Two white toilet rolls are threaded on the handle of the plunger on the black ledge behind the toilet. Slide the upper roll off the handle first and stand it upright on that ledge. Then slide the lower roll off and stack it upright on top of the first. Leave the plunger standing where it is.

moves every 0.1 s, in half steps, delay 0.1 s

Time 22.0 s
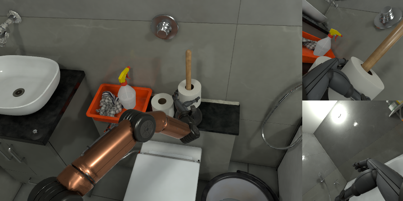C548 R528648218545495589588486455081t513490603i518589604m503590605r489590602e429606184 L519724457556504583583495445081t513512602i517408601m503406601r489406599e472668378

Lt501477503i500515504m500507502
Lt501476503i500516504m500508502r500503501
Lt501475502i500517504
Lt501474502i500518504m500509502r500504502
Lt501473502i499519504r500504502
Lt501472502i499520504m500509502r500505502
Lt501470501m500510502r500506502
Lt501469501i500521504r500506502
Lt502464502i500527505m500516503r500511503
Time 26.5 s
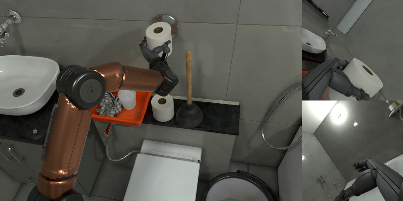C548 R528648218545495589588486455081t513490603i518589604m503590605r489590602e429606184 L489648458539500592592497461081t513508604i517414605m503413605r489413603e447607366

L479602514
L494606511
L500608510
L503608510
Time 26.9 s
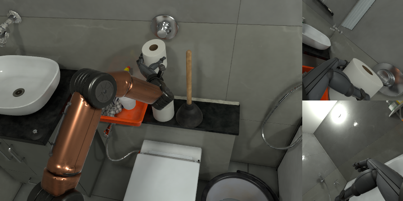C548 R528648218545495589588486455081t513490603i518589604m503590605r489590602e429606184 L485670461537500593593498463081t513508604i517414605m503413605r489413604e451617374

L503608510
L503608510
L501610508e519590530
L501608506e516592525
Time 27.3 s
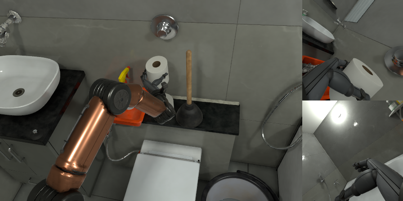C548 R528648218545495589588486455081t513490603i518589604m503590605r489590602e429606184 L485694463537499593593498463081t513508604i517414605m503413605r489413604e457634381

L499604504e515588517
L502596501e515584509
L500576500e511570506
L501554498
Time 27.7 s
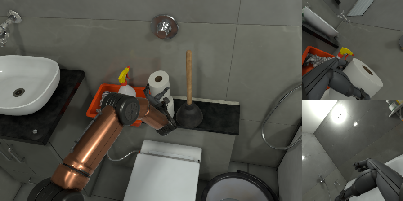C548 R528648218545495589588486455081t513490603i518589604m503590605r489590602e429606184 L485717464537500593593497463081t513508604i517414605m503413605r489413604e461653385

L500526500
hold
hold
L498498499
L498500499
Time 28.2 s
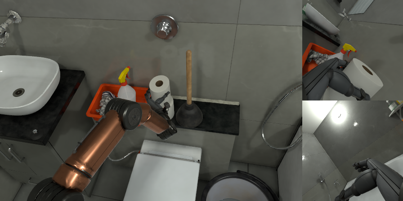C548 R528648218545495589588486455081t513490603i518589604m503590605r489590602e429606184 L485722464537500593593497463081t513508604i517414605m503413605r489413604e461660386

L501510498499500502500
L504520495
L504522495497500500500
L502520497
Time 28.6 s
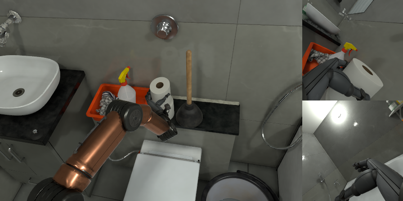C548 R528648218545495589588486455081t513490603i518589604m503590605r489590602e429606184 L486725463537501593593498463081t513508604i517414605m503413605r489413604e462662386

L501516498
L498516499
hold
L500502500
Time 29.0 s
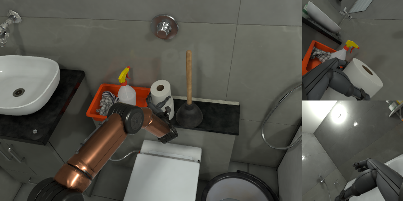C548 R528648218545495589588486455081t513490603i518589604m503590605r489590602e429606184 L486728463537501593593498463081t513508604i517414605m503413605r489413604e462666385

L500500500
hold
Lt499466502i500519503m501510500r500507501
Lt500489502i500506501m500503500r500502501
Lt500501500i500499500m500499500r500499499
Lt500502499i500498499m500497500r500497498
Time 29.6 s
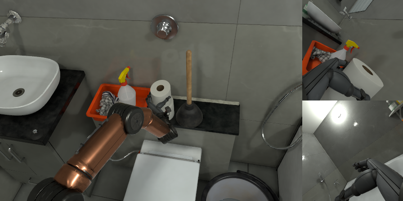C548 R528648218545495589588486455081t513490603i518589604m503590605r489590602e429606184 L486728463537501593593498463081t513509604i517413605m503412605r489412604e462666385

Lt500503499i500497499m500496499r500495497
Lt500510495i500486491m500486492r500486492
Lt501519486i500482487m500485490r500480487
Lt499517486i500483486m500488491r500487491
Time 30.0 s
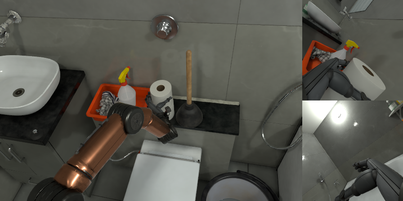C548 R528648218545495589588486455081t513490603i518589604m503590605r489590602e429606184 L486729463537501593593497463081t513519600i517403600m503402601r489402598e462666385

Lt498507493i500492494m500493495
Lt499499500i500498499
L498500496
L490498480
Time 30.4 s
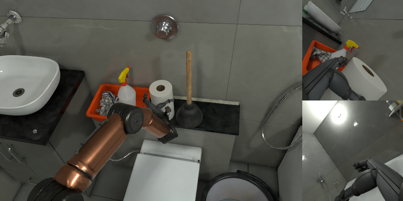C548 R528648218545495589588486455081t513490603i518589604m503590605r489590602e429606184 L486729463537501593593497463081t512529591i517392591m503393594r489393591e462666385

L482496458i500501501
L473488434
L467484419497498500500
L469474423486498505500
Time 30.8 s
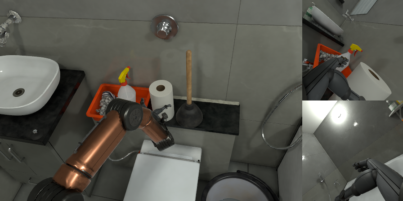C548 R528648218545495589588486455081t513490603i518589604m503590605r489590602e429606184 L481727451537502593593497463081t513529591i517393592m503393594r489393591e462661385

L473464434474500508500
L475454440467500510500
L478454447467498510500e471404485
L482462458473498509500e471424485
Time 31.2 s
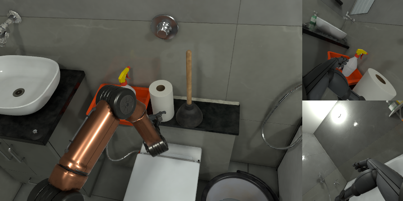C548 R528648218545495589588486455081t513490603i518589604m503590605r489590602e429606184 L476719437536522591593496464081t512529591i517393592m503393594r489393591e460642383

L488472470479500507500
L494484485
L498494496
hold
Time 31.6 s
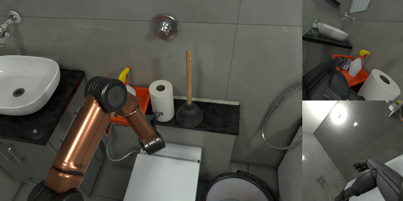C548 R528648218545495589588486455081t513490603i518589604m503590605r489590602e429606184 L473714431535534587593495464081t512529591i517393592m503393594r489393591e455630380

hold
hold
hold
hold
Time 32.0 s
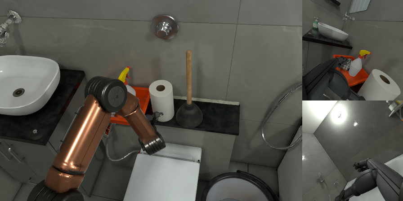C548 R528648218545495589588486455081t513490603i518589604m503590605r489590602e429606184 L474715431535534587593495464081t512529591i517393592m503393594r489393591e455630380

hold
hold
hold
hold
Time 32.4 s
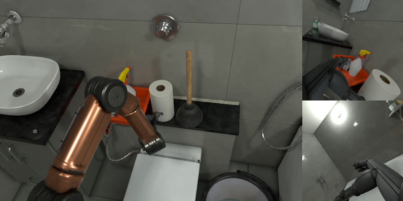C548 R528648218545495589588486455081t513490603i518589604m503590605r489590602e429606184 L474715431535534587593495464081t512529591i517393592m503393594r489393591e455630380

done
